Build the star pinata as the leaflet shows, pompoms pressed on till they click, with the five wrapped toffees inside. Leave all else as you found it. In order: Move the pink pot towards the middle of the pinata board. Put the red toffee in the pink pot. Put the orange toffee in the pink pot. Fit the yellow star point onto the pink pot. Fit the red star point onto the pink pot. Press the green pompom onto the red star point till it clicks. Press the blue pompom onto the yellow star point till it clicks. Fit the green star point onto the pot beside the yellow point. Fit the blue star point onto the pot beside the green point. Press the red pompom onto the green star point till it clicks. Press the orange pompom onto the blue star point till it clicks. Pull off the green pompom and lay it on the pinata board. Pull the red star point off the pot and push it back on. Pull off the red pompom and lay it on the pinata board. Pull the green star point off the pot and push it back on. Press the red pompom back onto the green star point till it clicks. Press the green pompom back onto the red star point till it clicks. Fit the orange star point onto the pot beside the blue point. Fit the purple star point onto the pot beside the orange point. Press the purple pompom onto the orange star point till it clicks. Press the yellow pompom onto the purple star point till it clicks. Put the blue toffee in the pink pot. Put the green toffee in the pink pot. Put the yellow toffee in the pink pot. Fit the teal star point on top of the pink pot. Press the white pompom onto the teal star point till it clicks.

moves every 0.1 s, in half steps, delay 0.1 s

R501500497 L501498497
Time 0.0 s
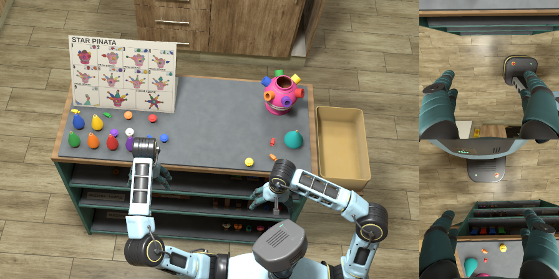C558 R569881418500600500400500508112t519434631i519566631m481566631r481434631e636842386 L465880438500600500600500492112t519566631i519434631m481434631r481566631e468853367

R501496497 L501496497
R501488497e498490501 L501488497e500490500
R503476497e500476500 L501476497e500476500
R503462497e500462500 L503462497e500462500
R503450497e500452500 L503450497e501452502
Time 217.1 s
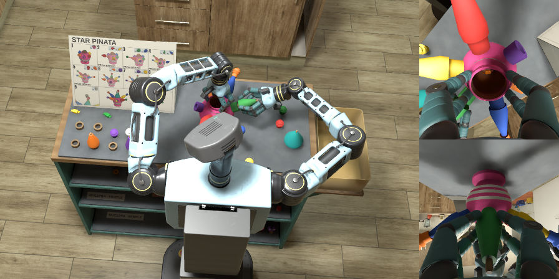C558 R550891528412547497503500400023t519480630i519520630m481522631r481478631e635852463 L524885527501600501428500569053t519534631i519465631m481464631r481535631e465812482

R532482501e507488491
R537480502
R537480502t500506499i500490497m500487496r500513496
R535480502
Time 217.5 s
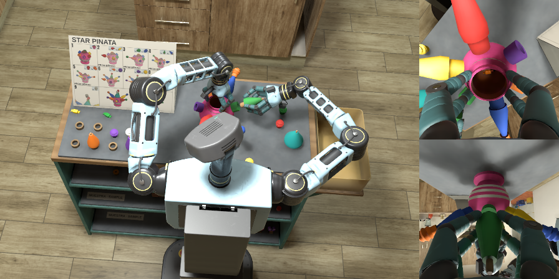C558 R556888528412547498503500400023t519480630i519520630m481522631r481479630e636850461 L524885527500600501428500569053t519535631i519465631m481464631r481535631e465812482

R530482502
R522486501t499506498
hold
hold
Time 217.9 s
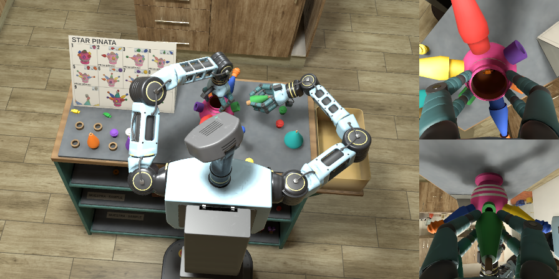C558 R561885528412547498503500400024t519480631i519520630m481522631r481478631e637850459 L524885527500600501428500569053t519535631i519465631m481464631r481535631e465812482

hold
hold
R489504500
R483508500
R470516500498498501500
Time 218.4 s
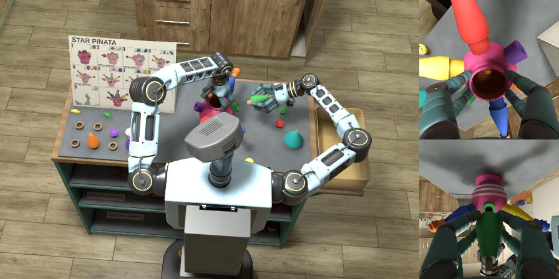C558 R561885528412547498503500400024t519480630i519520630m481522631r481478631e637850459 L524885527500600501428500569053t519535631i519465631m481464631r481535631e465812482

R463518498
R461520499
R465516498
R474514499
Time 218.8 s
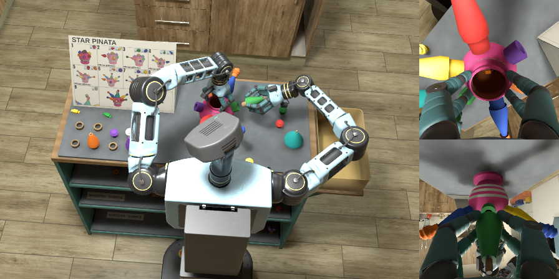C558 R556888528412547496504500400024t519480630i519520630m481522631r481478631e636851461 L524885527500600501428500569053t519535631i519465631m481464631r481535631e465812482

R480510499
R485508499
R487506500
R487506500
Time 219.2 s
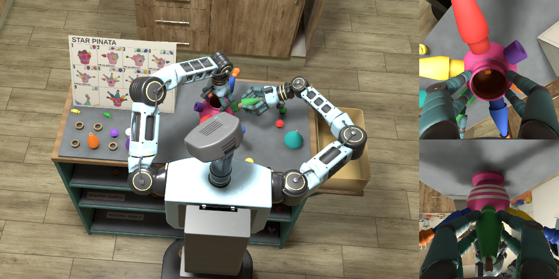C558 R552890528412547496504500400024t519480630i519520630m481522631r481478631e635852462 L524885527500600501428500569053t519535631i519465631m481464631r481535631e465812482

R487506498
R485506499
R485506499t500507498i500488496m500484494r500516494
R487506498t500509497i500485495m500482493r500518493
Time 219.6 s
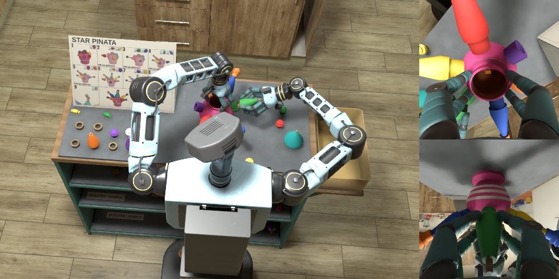C558 R551890528412547497504500400024t519480630i519520630m481522631r481478631e634852463 L524885527500600501428500569053t519535631i519465631m481464631r481535631e465812482

Rt499510497i501483494m500480492r500520492
R491504499t499510497
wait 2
R487504498
R482508498
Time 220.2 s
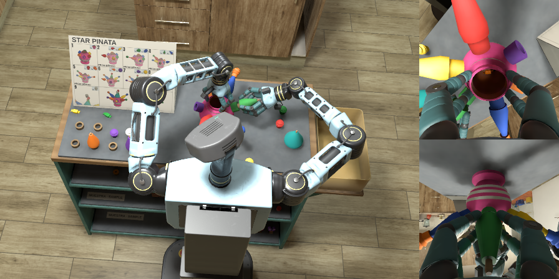C558 R551891528412547497504500400023t519480630i519520630m481521630r481478630e634852463 L524885527500600501428499569053t520535631i519465631m481464631r481535631e465812482

R480510499
R478510497 L497514499
R478510497
R478510497
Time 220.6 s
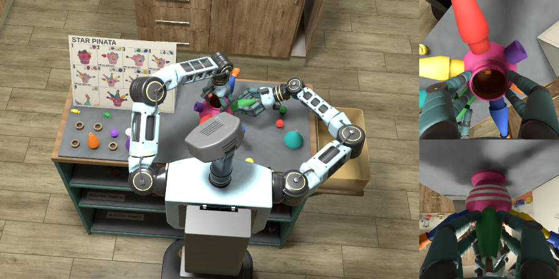C558 R549891528412547497504500400023t519480630i519520630m481521630r481478630e634852464 L524885527500600501428499569053t520535631i519465631m481464631r481535631e465812482

hold
hold
R491502499
R493502498
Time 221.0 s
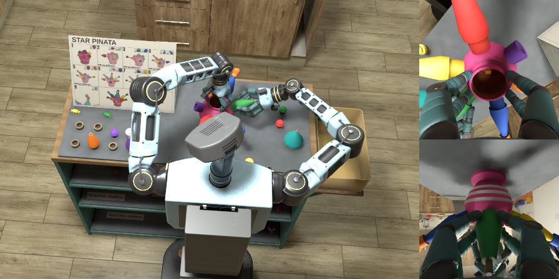C558 R548892528412547497504500400023t519480630i519520630m481521630r481478630e633853465 L524885527500600501428499569053t520535631i519465631m481464631r481535631e465812482

R496500499
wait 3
Rt500505499i500492498m500490497r500510497
R493502498t500501500i500499500m500501500r500501500
Rt500498500i500502500m500502500r500498500
R496502499t500496500i500504500m500504500r500496500
R504496499t500491500i500509500m500508500r500492500
R517488500t499490500i500511500m500509500r500491500
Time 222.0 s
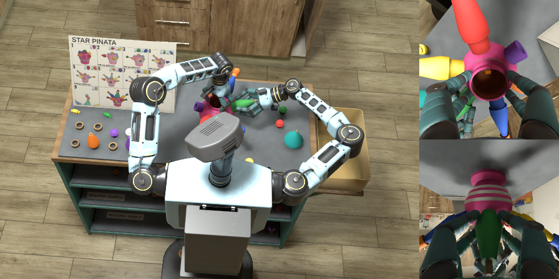C558 R547892528412547496504500400030t519477630i519523630m481525630r481475630e633853465 L524885527500600501428500569053t520535631i519465631m481464631r481535631e465812482

R543476501i500508500m500506500r500494500
R567464503t499497501i500504501r500498501
R589454504499500498500t500500501e521480471
R595450504500500494500m500500501
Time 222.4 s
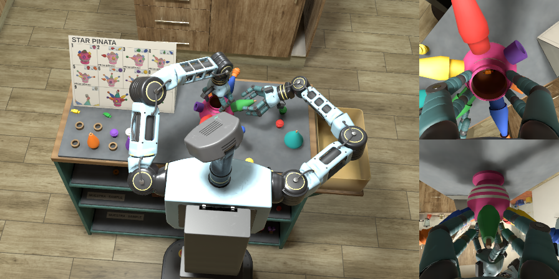C558 R555888528412547497504500400047t518468631i519532631m481531630r481468631e635852462 L524885527500600501428500569053t520535631i519465631m481464631r481535631e465812482

R584460503501500480500
R566476499501500468500
R551492499501500457500
R542504498502500452500
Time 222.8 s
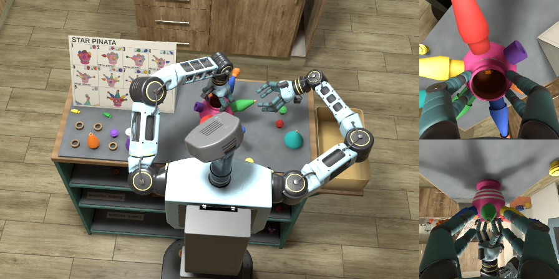C558 R569882528417556497503500400047t519469631i519532632m481531631r481469631e638847458 L524885527500600501428500569053t520535631i519465631m481464631r481535631e465812482

R537514497501500451500
R535518496501500451500
R530524495501500449500
R528526494502500448500
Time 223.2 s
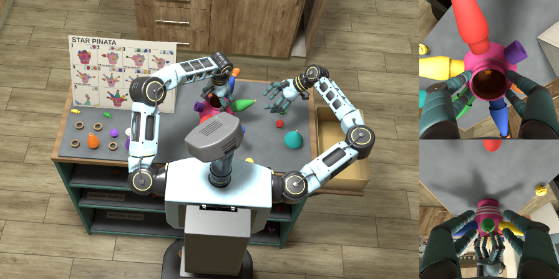C558 R576885528436577498503500400047t519469631i519532632m481531631r481469631e638842457 L524885527500600501428500569053t520535631i519465631m481464631r481535631e465812482

R526530495502500448500e486470509
R524532496503500450500e484468510
R523534494501500451500
R519536495501500451500
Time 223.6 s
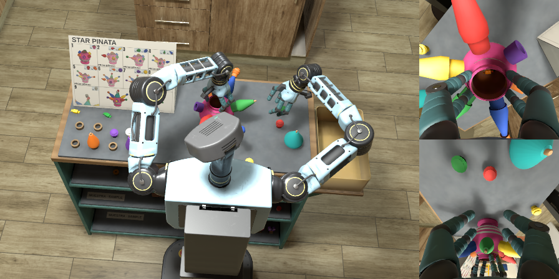C558 R581890527460592499503500400047t519469631i519532632m481531631r481469631e636838458 L524885527500600501428500569053t520535631i519465631m481464631r481535631e465812482

R518538496501500451500
R511540496501500451500
R509542497501500457500
R506544498502500463500
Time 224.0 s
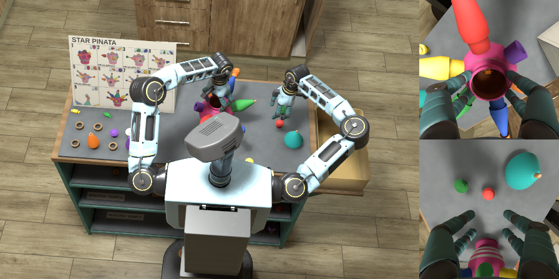C558 R585897526487599499503500400047t519469631i519532632m481531631r481469631e632834461 L524885527500600501428500569053t520535631i519465631m481464631r481535631e465812482

R504542499
R499538498500500487500
R499524498
hold
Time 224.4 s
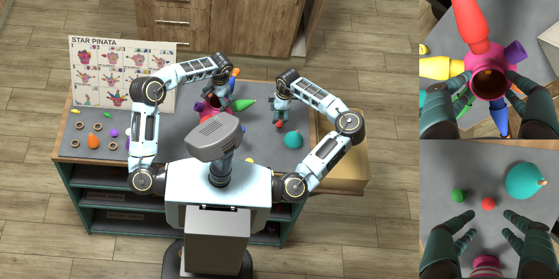C558 R586904526500600500503500400047t519469631i519532632m481531631r481469631e629833465 L524885527500600501428500569053t520535631i519465631m481464631r481535631e465812482

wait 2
R498500501
hold
R498504501t500503499i500496499m500496499r500504499
R499512503t500506499i500490498m500490498r500510498
R499526503t500502499i500496499m500496499r500504499
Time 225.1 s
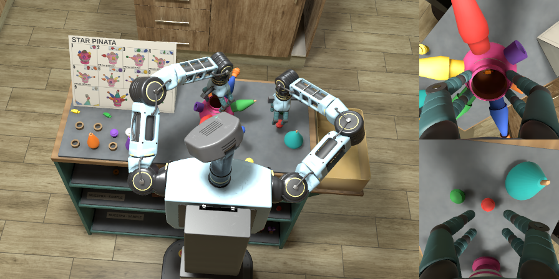C558 R586905526500600499503499400046t519469631i519531631m481531631r481469631e629834465 L524885527500600501428500569053t520535631i519465631m481464631r481535631e465812482

R499540504503500501500t500500501i500501500m500501500r500499500
R499548503t500498501i500503501
R498546501m500503501
R498536501
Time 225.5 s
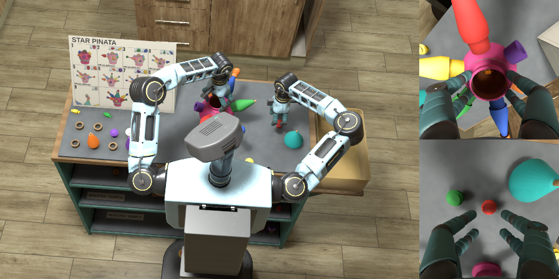C558 R586910526500600500503500400040t519471631i519528631m481528630r481473631e629836466 L524885527500600501428500569053t520535631i519465631m481464631r481535631e465812482

R498526501
R498516501
hold
hold
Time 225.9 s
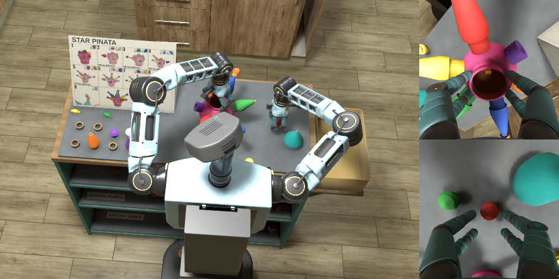C558 R586916526500600500503500400041t519471631i519529631m481529631r481471631e629838467 L524885527500600501428500569053t520535631i519465631m481464631r481535631e465812482

hold
hold
Rt500505500i500490500m500489500r500510501
R498502501
Rt500506500i500495500m500495500r500505500
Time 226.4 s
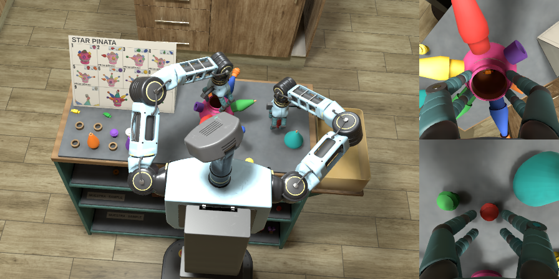C558 R586916526500600500503500400036t519473631i519525631m481525631r481475631e629838467 L524885527500600501428500569053t520535631i519465631m481464631r481535631e465812482

Rt500506500i500496500m500496500r500504500
Rt500506500
Rt500503499i500493498m500493498r500507498
Rt500504498i500490497m500491497r500510497
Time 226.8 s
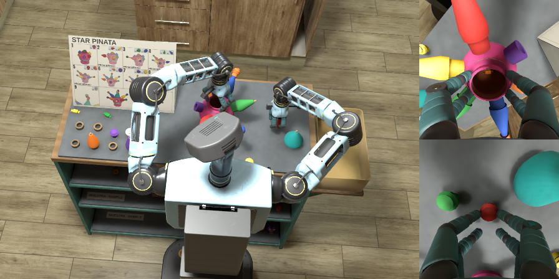C558 R586916526500600500503500400025t519480632i519521631m481519631r481480631e629838467 L524885527500600501428500569053t520535631i519465631m481464631r481535631e465812482

R500498500t500503498
R500488500t500506498i500490497m500492498r500508498
R500474500t500507498i500490497m500494498r500506498e499486496
R498454501499500509500m500496499e508484487
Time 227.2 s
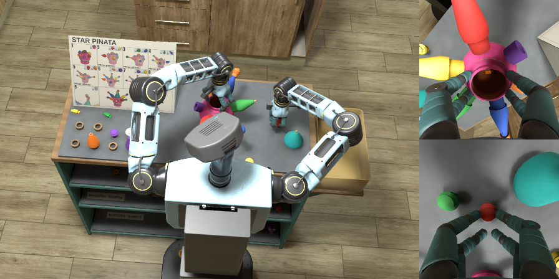C558 R586915526500600500503500400021t519480630i519517631m481510628r481490629e629838467 L524885527500600501428500569053t520535631i519465631m481464631r481535631e465812482

R498438501499500520500t500505499i500492498m500499500r500501500e517486477
R501430502499500532500t500504499i500494498m500502501r500498501
R503430503498500541500t500502500i500496499m500504502r500496502
R503432503497500546500t500501500i500497499m500505502r500495502
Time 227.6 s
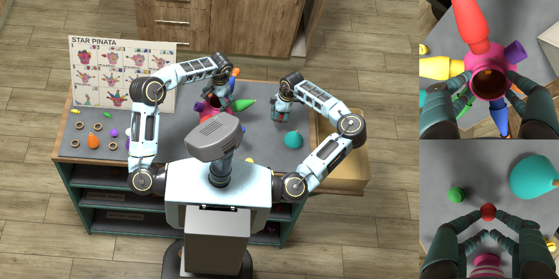C558 R586906527488599500503501400020t519481630i519517631m481509628r481491628e631836464 L524885527500600501428500569053t520535631i519465631m481464631r481535631e465812482

R504434505498500548500i500498500m500505502r500495502
R502434506499500549500t500501500i500499500m500504501
R502436506499500549500m500503501r500497501
R502436506497498550500
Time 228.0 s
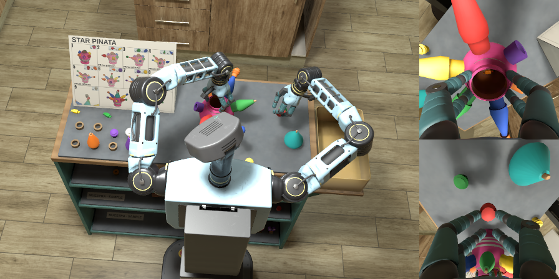C558 R586894527462592499502500400021t519480631i519518631m481514630r481487630e636838458 L524885527500600501428500569053t520535631i519465631m481464631r481535631e465812482

R500436506497500550500t500501500i500499500m500502501
R500436506499500551500t500500499r500498500
R498436505499500549500t500499500
R498438505499500549500m500501500
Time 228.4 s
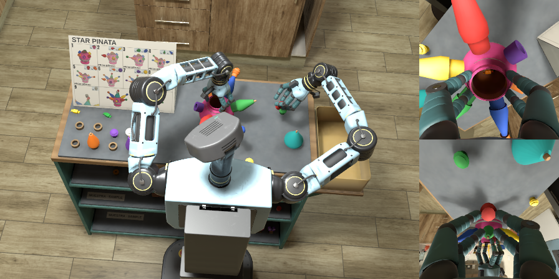C558 R586884528437578498503500400022t519480631i519518631m481516631r481485631e639841455 L524885527500600501428500569053t520535631i519465631m481464631r481535631e465812482

R493438505497500550500t500501500i500498499m500499499r500501500
R489444506497500546500t500503499i500497499m500497499r500503499
R482452504498500541500t500504499i500496499
R472466504499500532500r500503499
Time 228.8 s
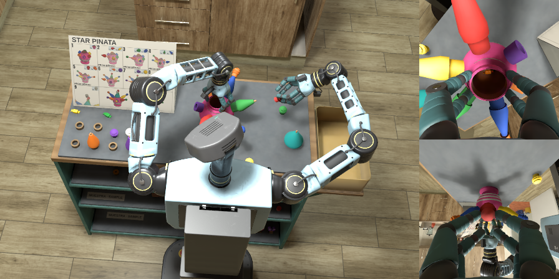C558 R584873529419558498503500400021t519480631i519517631m481514630r481486630e640844455 L524885527500600501428500569053t520535631i519465631m481464631r481535631e465812482

R462480501500500523500
R460496500t500502500i500497499r500501500e496502508
R463506498t500501500m500501500r500499500e496500508
Ri500498499r500498501e497494503
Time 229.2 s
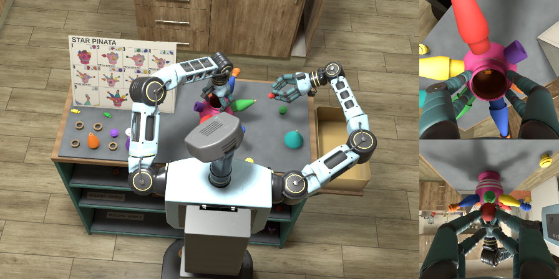C558 R579870529412547497503500400021t519480631i519517631m481513630r481487630e639846455 L524885527500600501428500569053t520535631i519465631m481464631r481535631e465812482

Rm500502500
R496502499t500501500i500499500r500498501
Rt500500501
Rt500500501m500501501
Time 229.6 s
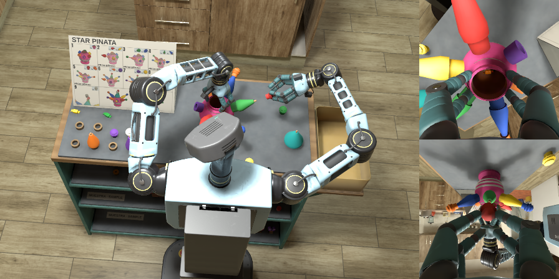C558 R577871529412547497503500400021t519480631i519518631m481515630r481486631e639845456 L524885527500600501428500569053t520535631i519465631m481464631r481535631e465812482

Rt500500499r500499500
R496502499t500500499
R489506498499500503500m500501500r500499500
R478512497
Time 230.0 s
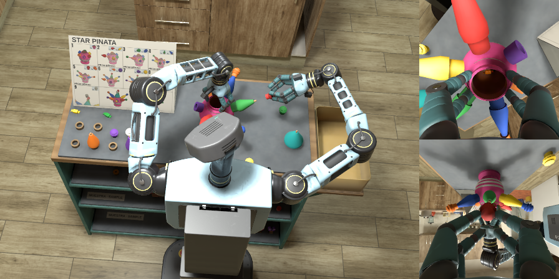C558 R577871529412547498503500400022t519479631i519517631m481516631r481485631e639845455 L524885527500600501428500569053t520535631i519465631m481464631r481535631e465812482

R469518496499498504500t500502500m500499499r500501500
R464520496499498504500i500498499m500498499r500502499
R467518497t500503499i500497499m500497499r500503499
R471514498
